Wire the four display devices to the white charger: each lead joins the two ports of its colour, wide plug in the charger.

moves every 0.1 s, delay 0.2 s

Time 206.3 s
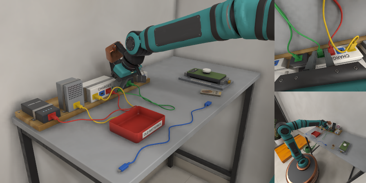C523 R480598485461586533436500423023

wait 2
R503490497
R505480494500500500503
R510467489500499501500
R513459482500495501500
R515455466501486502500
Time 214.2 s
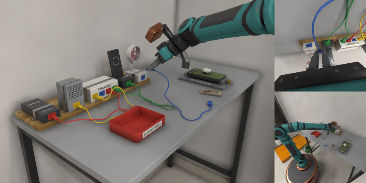C523 R513585510439570537447499415012

R496531515
R497520507
hold
R499503499
hold
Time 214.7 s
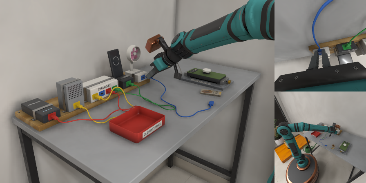C523 R512598519445570545436500423012

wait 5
R500498498
hold
hold
R498498500
R496498501
R494499502
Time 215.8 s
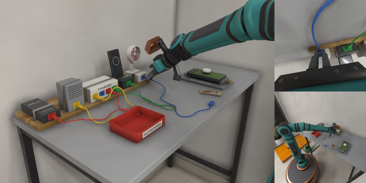C523 R512599519445570545436500423012

R495499503
R495499503
R496499503
R495498503
R494498504
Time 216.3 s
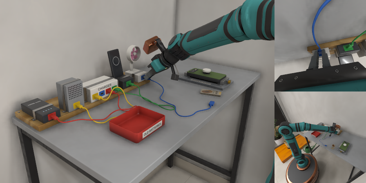C523 R510599520445570545436500423012

R492498506
R491498506
R492498505
hold
hold
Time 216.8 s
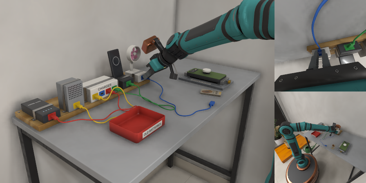C523 R509599522446572545436500423012

R498498500
R501498497
R502498497
hold
R501498497
